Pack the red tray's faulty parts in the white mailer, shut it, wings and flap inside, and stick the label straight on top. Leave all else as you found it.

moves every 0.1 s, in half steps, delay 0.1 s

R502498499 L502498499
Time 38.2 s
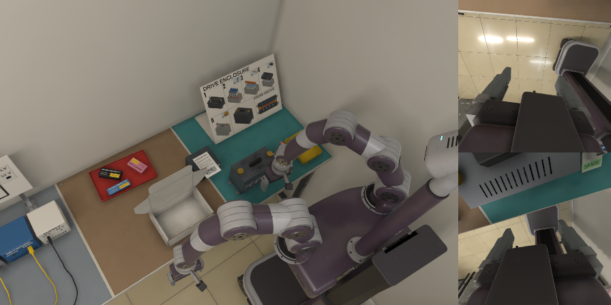C556 R576837436500600500588500548094e605717424 L490832339500600500588500548094e524715345

R514494502501490502500
R532490507502476504500
R551484514503460505500
R563478517501450506500
R571476520501444506500
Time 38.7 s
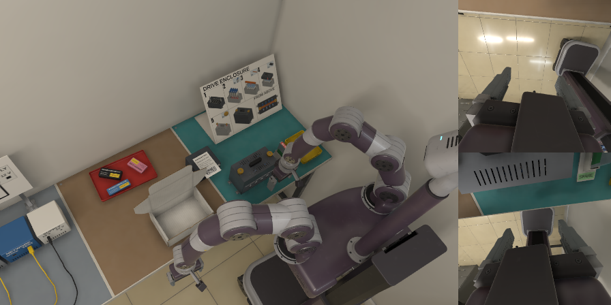C556 R584835438497600501576502565094e609713425 L490832339500600500588500548094e524715345

R573478519503442505500
R573478519503442505500
R575476518503440505500
R575476518503440507500
R575478518503442505500
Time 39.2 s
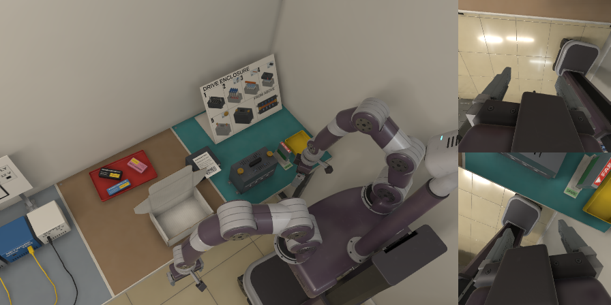C556 R602828443491600499531504595094e625706428 L490832339500600500588500548094e524715345

R575478518504442505500
R575478518504442505500
R575478518503442505500e556486498
R574478517502442504500
R565480516502448504500
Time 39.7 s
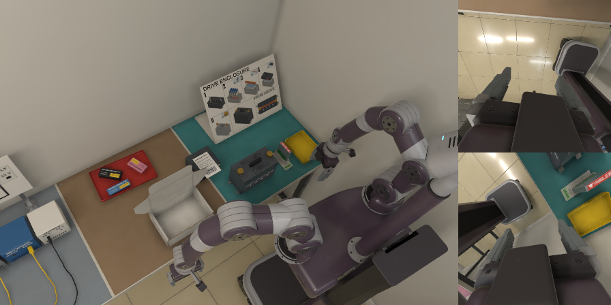C556 R619823447485599495482502598094e645703425 L490832339500600500588500548094e524715345

R554484512502458504500
R536490507501472502500
R518496505
R505500502501498497500
hold
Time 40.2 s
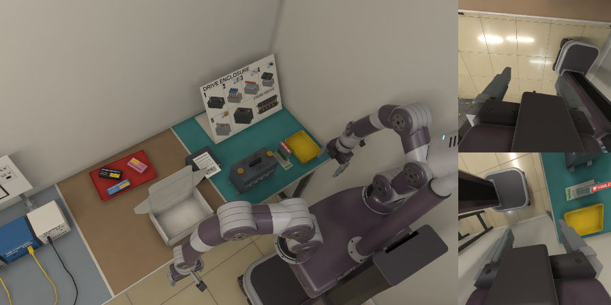C556 R631819450484598491452500588094e652702424 L490832339500600500588500548094e524715345

L503498501
R503498501
hold
hold
R505498502
hold
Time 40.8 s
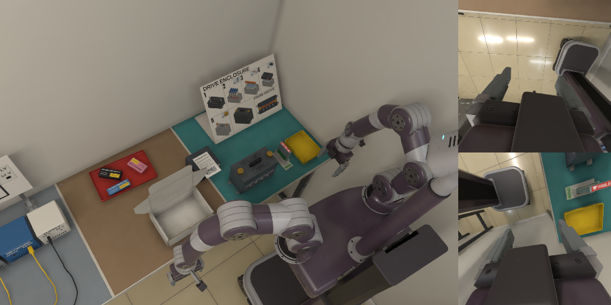C556 R631819450485599492452500588094e652701424 L490832339500600500588500548094e524715345

hold
hold
B501503501
B505510502
B510519504
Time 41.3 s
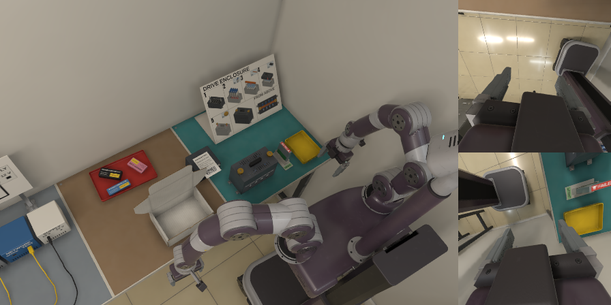C556 R630819450485598492452500588094e652701424 L490832339500600500588500548094e523715345

B514529507
B518539509
B522547511
B525552512
B526557513
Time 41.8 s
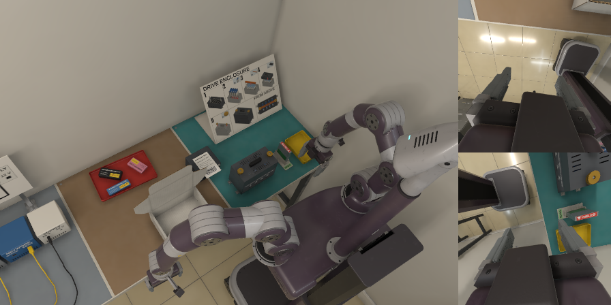C556 R606819449485598491449500586094e631701423 L469832333500600500586500550094e505715341

B528560514
B529562515
B529562515
B528559514
B526555513
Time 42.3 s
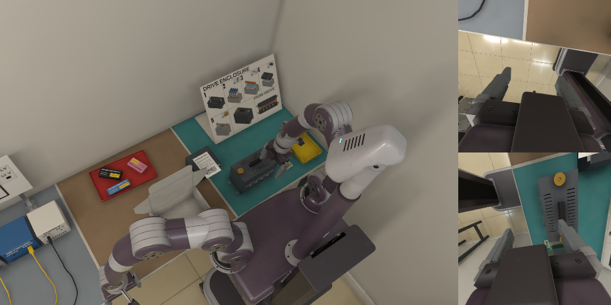C556 R566819445486599491445500583094e593701421 L435832322500600500584500555094e471715332

B523550511
B520543510
B516535508
B512525506
B508516504
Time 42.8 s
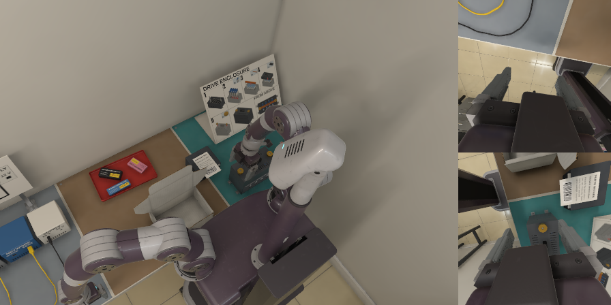C556 R537819441486599490442500581094e564701417 L411832313500600500581500558094e446714324

hold
hold
hold
hold
hold
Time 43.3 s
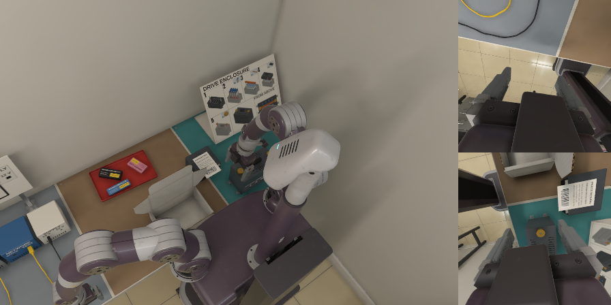C556 R535819440486598490441500581094e559701417 L410832313500600500581500558094e441714323

hold
hold
hold
L506496505
L514498525
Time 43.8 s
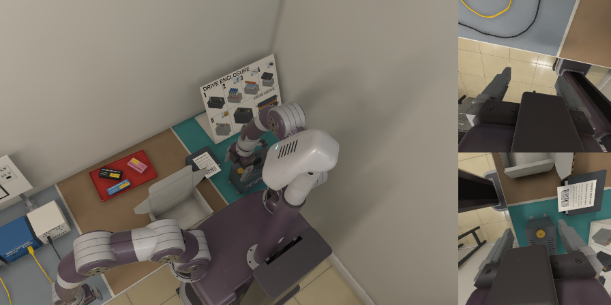C556 R534819440486599490441500581094e559701417 L409832312500600500581500558094e441715322

L524500549500498500500
L538500574500496500500
L545498591501496502500
L550498600503496501500
L551498601
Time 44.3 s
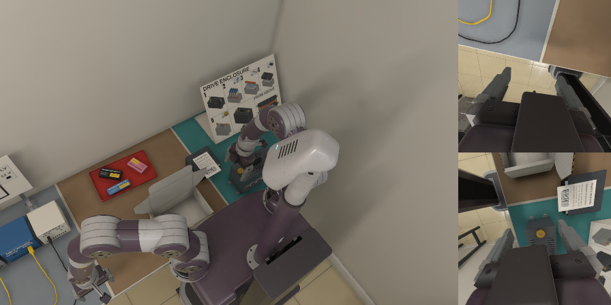C556 R534819440486599490441500581094e559701417 L417832330499600500580501561094e443712331

L550500600503498501500
L548500600503496501500
L542500602
L535502604504494499500
L517504608504492501500
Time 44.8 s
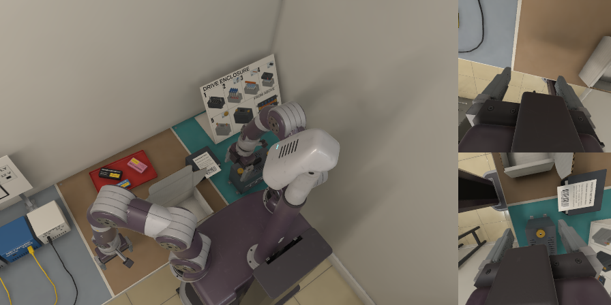C556 R534819440486599490441500581094e559701417 L429833356498600500578502563094e448709349

L494506609505490503500
L470508606505488503500
L454512602505488503500
L445512599507486502500
L444512597508486504497
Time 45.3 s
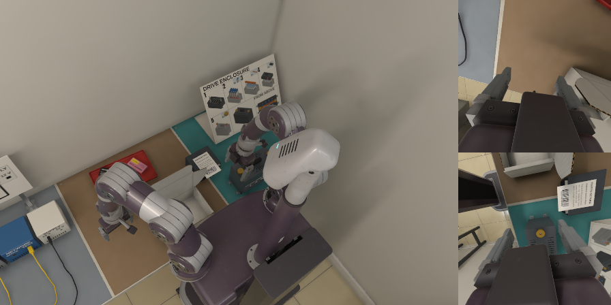C556 R534819440486599490441500581094e559701417 L423836384496600502571502571094e448714367

L454514600506488505500
L470516604506490505495
L489518606505492503500
L506520607503492503495
L517520608503494503500
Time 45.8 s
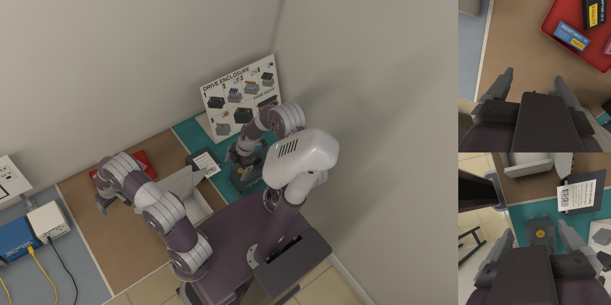C556 R534819440486599490441500581094e559701417 L415840411493600504563501578081e446724381

L523520606505496503495
L525518605505496503500
L525520607503494501494
L525520607503494501500
L525520605504496501495
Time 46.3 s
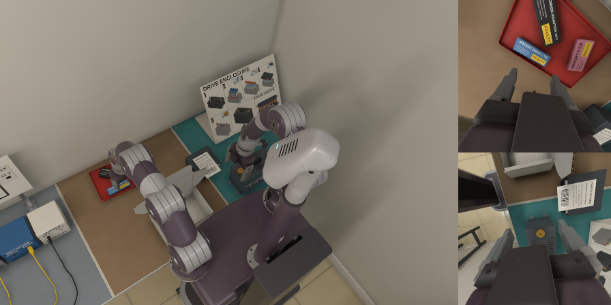C556 R534819440486599490441500581094e559701417 L421846439491600505559501581070e452736397

L524520604505496503500
L525520599503496503497
L520516584503496501500
L516512564
L509506537
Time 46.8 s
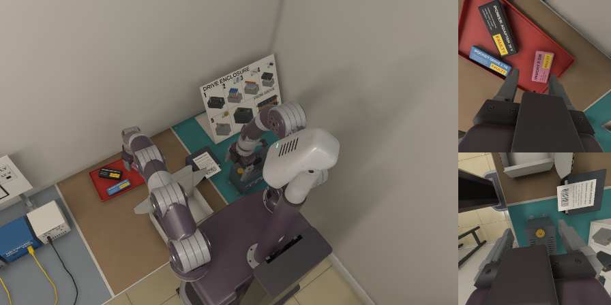C556 R534819441486599490441500581094e559701417 L426851464490599505555501583062e458755409

hold
hold
hold
hold
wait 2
L499496496
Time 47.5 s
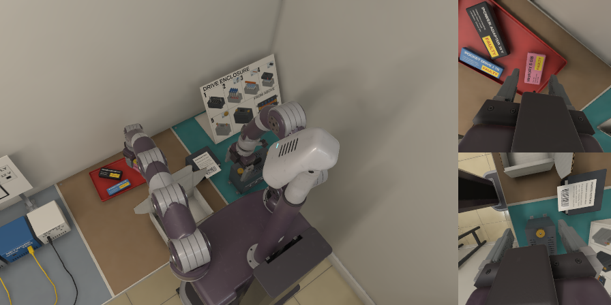C556 R534819440486598490441500581094e559701417 L427852468490599506556500583062e460761410

hold
L501498497
hold
hold
L500514500500498500500
L498530501
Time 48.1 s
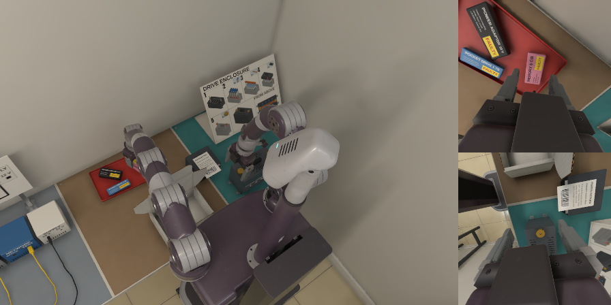C556 R534819441486598490441500581094e559701417 L427851468490599506556500583062e460760410

L498540501503498501500
L498540501503498501500
L499538498
L499528498
L499516498
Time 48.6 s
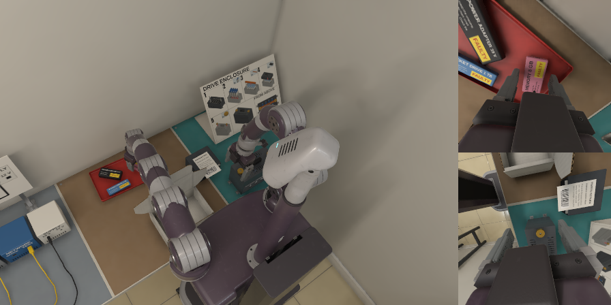C556 R534819441486598490441500581094e559701417 L427861468490599506554500584062e460772410

L500506500
hold
hold
L501496497500500500460
L501496497500500500460
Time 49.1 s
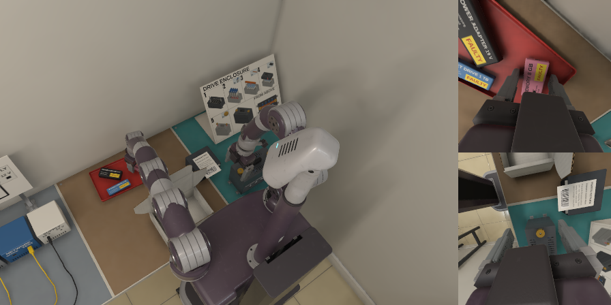C556 R534819440486598490441500581094e559701417 L426864468489599507554500584062e460775409

L501498497500500500460
L501498497500500500490
L501494497500500500490
L499472498500500500490
L499448496
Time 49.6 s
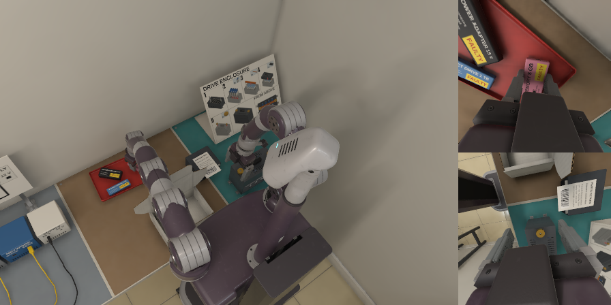C556 R534819441486598490441500581094e559701417 L427864468490599506554500584043e460775409

L497426476
L495420451500502500500
L488436422
L485460400497504499500
L482474390497506499500
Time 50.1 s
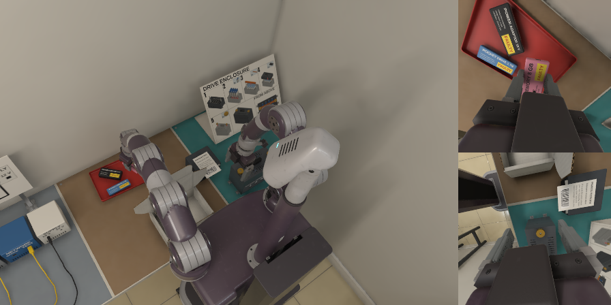C556 R534819440486598490441500581094e559701417 L424847457489599508555500583043e458749406

L482478388497506499500
L484480388497506499500
L484480388
L482480388498504501500
L484480388497506499500
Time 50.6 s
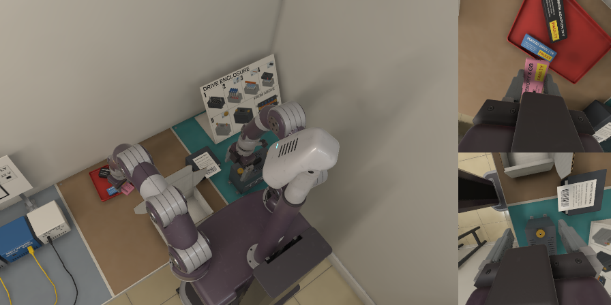C556 R534819440486598490441500581094e559701417 L420842428490599508559499580043e452731393

L492480387497508499500
L501480389498508501500
L518480392498510501500
L534482395497512499500
L550482398497514499500
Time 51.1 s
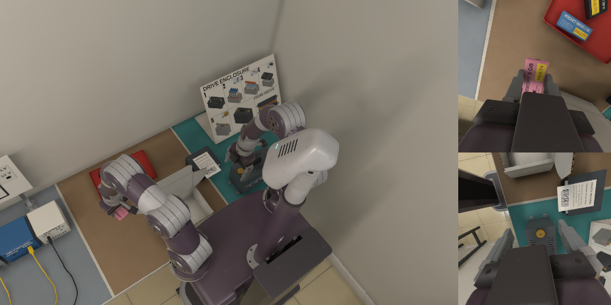C556 R534819440486598490441500581094e559701417 L420837399490599509566499575043e449719377

L562484405498514501500
L574488416498516501500
L585494431497516499500
L598502465497514499500
L602512504497512499500
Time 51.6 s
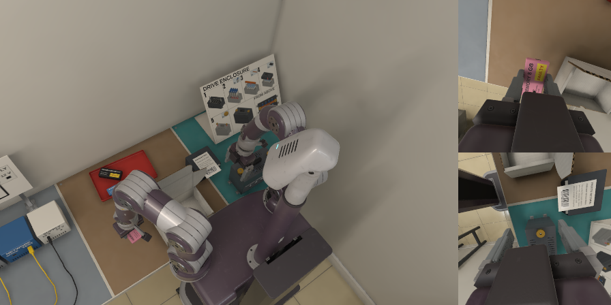C556 R534819440486599490441500581094e559701417 L439834378491599510575500566043e460712361

L598518538499510498500
L590522560501508497500
L585522570501508497500
L580520567501508497500
L566516557
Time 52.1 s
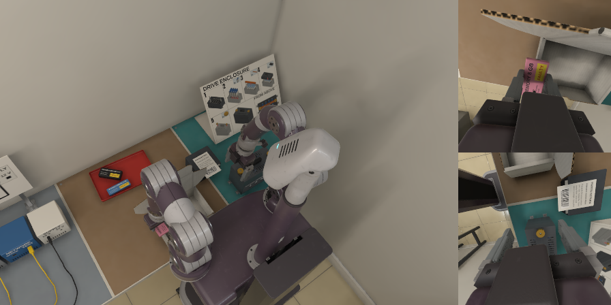C556 R534819440486599490441500581094e559701417 L463840390491599509580502560043e473715372

L549510541503504497500
L528504523
hold
hold
hold
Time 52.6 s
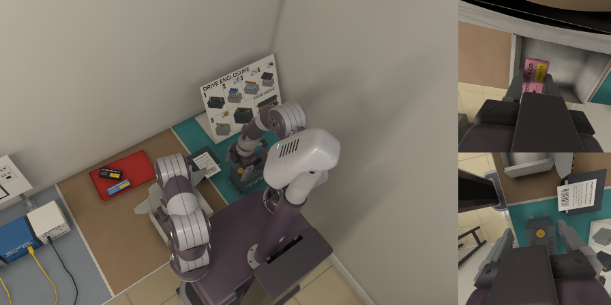C556 R534819440486598490441500581094e559701417 L472842398493599510582500558043e480718379

hold
hold
L501498502
hold
hold
hold
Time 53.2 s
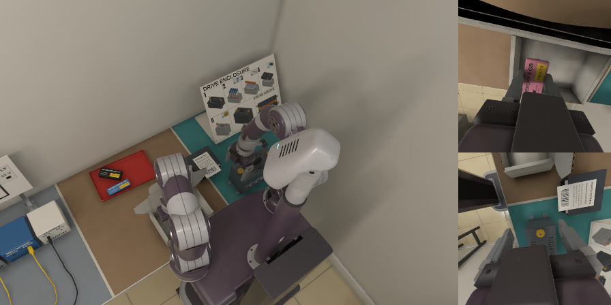C556 R534819440486598490441500581094e559701417 L471842398493599510582500558043e480717379

L499516503
L495536506
L494556506500502500500
L494564506
L497566503
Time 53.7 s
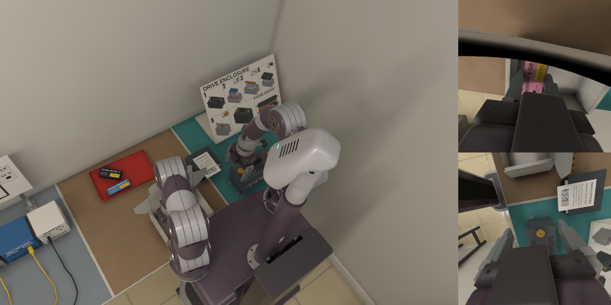C556 R534819440486598490441500581094e559701417 L470851400493599509582500557043e479725381

L500560500
L502546499
L502532499
L500516500
L499504498
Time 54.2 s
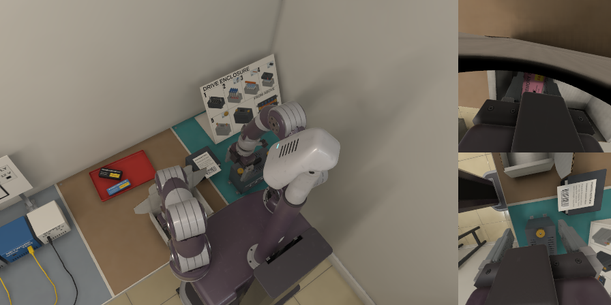C556 R534819440486598490441500581094e559701417 L470865400493599510582500557043e479739382

hold
hold
L500498500500500500510
L502498499500500500509
hold
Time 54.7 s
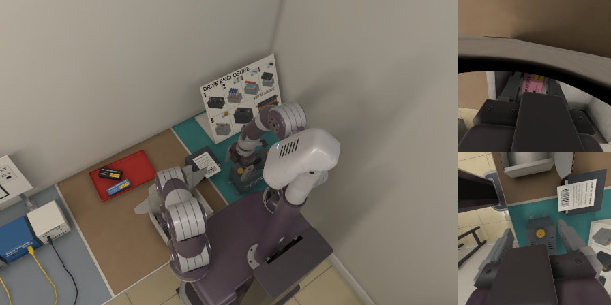C556 R534819440486598490441500581094e559701417 L470865400493599510582500557052e479740382

hold
L499496498
L501476497
L501450496
L501424489
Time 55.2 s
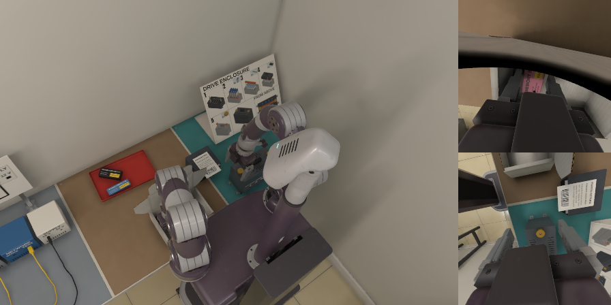C556 R534819440486598490441500581094e559701417 L470861400493599510582500557052e479738381

L498408482
L483408466
L464422451
L441448439
L425470433
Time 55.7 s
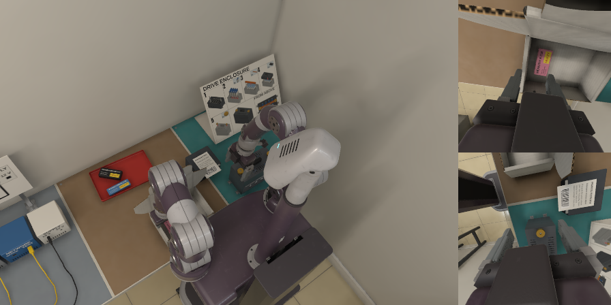C556 R534819440486598490441500581094e559701417 L465839392493599511582499557052e478717373

L415480435
L412482440498498501500
Re502500499 L406488460499492503500e442492483
Re501500497 L400494487499488503500e428496510
L405502526499484504500
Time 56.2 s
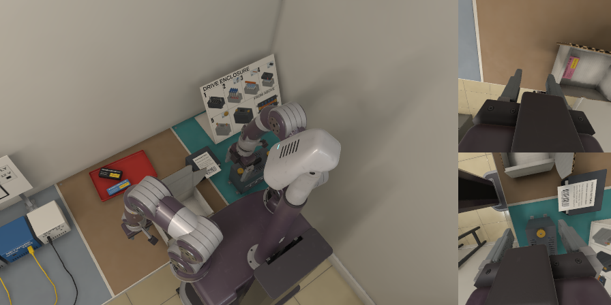C556 R534819440486598490441500581094e559701417 L444834379493599511581499558052e468713358

L415508558499480504500
Re500502500 L428512579499478504500e443520566
L436514589501476504500
L443516593502476506500
L450518593504474505503
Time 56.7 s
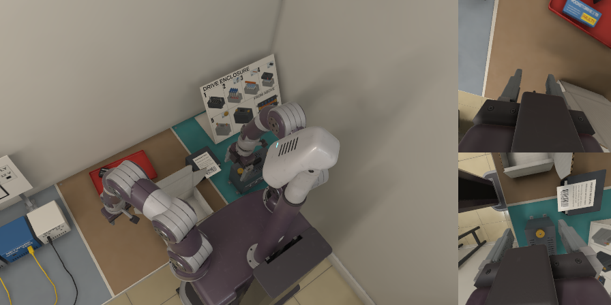C556 R534819440486599490441500581094e559701416 L421837396489599509568501574052e452717371

L455520596504474505500
L460520599504472505500
L467522601504470505500
L471524601504470505503
L472526603504470505500
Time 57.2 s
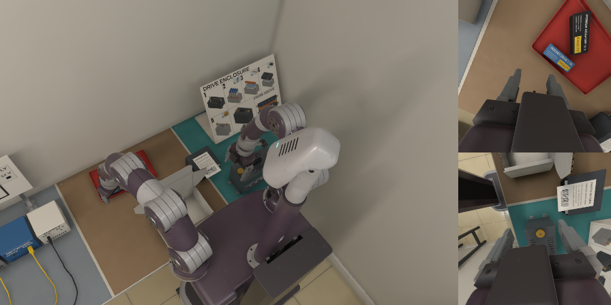C556 R534819440486599490441500581094e559701416 L410843422484598506547502588058e449731386

L471526601506470505500
L471526601506472505500
L474524596504472505500
L478520578504476505500
L485516559504482505503
